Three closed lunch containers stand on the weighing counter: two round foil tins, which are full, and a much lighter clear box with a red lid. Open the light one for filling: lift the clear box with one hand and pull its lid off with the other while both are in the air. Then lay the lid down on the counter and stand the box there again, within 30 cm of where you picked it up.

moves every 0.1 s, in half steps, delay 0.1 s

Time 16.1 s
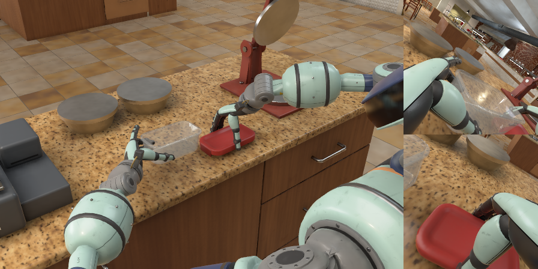C532 R517670517490599491438500578096t515491624i521604625m504601626r487600621e621611486 L473653482572529564564510424094t506490627i526358599m502404626r484408624e454640349

hold
Rt499532503i499483504m501489500r501494501 L507504498
R502502497t499512502i500494502m500496500r500498501 L507516498
Rt500499500i500501500m500501500r500501500 L507528495
L505534497
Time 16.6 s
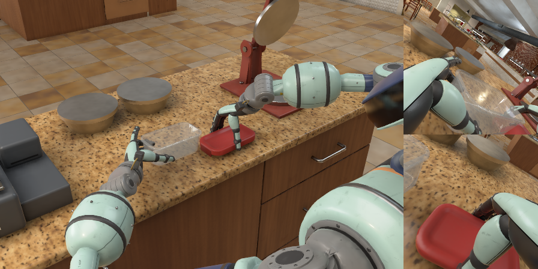C532 R517670517490599491438500578096t514491624i521604625m504601626r487601621e621611486 L473655482572529563563510423094t506490627i526358599m502404626r484408624e455642349

Rm500501500r500501500 L505536497
Rt500502501i500501500m500501500r500501500 L505532497
Rt501500500i500502499m500503500r500503500 L504526498
Rt500495497i500509495m500507498r500507499 L504518498500498500500
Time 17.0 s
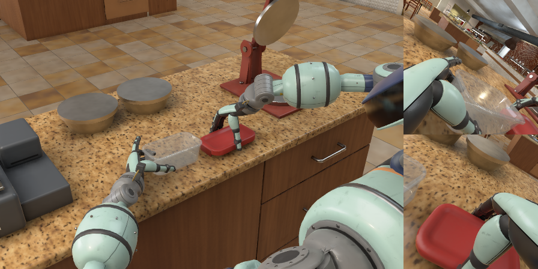C532 R517670517490599492438500578096t514488623i521606624m504602626r487602621e621611486 L473663482572529563563510423094t506490627i526358599m502404626r484408624e459650349

Rt500492495i500513492m500510496r500511496 L504510498
Rt500493495i500507495 L502504497
Rt500498499i500500499
Ri500496502
